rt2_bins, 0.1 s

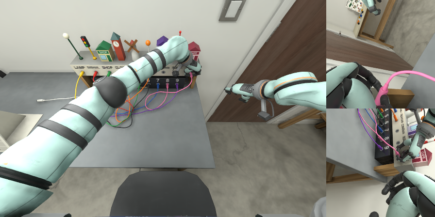R 478 -316 128, 31 -30 -90, 69 72 0, 23, tips 13 15 90, 13 64 91, 5 37 62. L 629 -149 119, 35 0 -94, 1 100 0, 3, tips 16 -27 90, 15 -47 92, 5 -38 52. Base. Head 0 46. Camera 168 -3 502, 55 0 -83, 0 -100 0

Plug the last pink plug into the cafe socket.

0 128 128 128 128 128 128 183 128 128 128 128 128 128 128 128 128 129 129 128 128 128 128 255 129 127 128 128 129 128 128 128 128 128 128 128 128 128
